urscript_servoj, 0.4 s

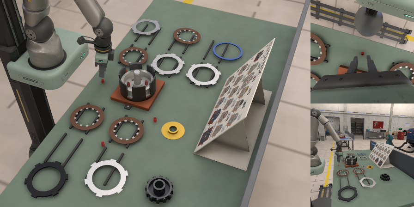R joints 3 8 5 143 -5 36 -15, 313 -3 64, -11 -4 -99, -35 94 0, 27. Torso joints 520. Base. Camera 1011 -1057 1178, -28 63 -73, 92 39 -1
servoj([0.0573, 0.1364, 0.0807, 2.4958, -0.0849, 0.6219, -0.2576])
rq_move(193)
set_torso([0.520])
set_base([0.000, 0.000, 0.0000])

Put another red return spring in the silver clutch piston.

servoj([0.0586, 0.1441, 0.0796, 2.5068, -0.0844, 0.6057, -0.2569])
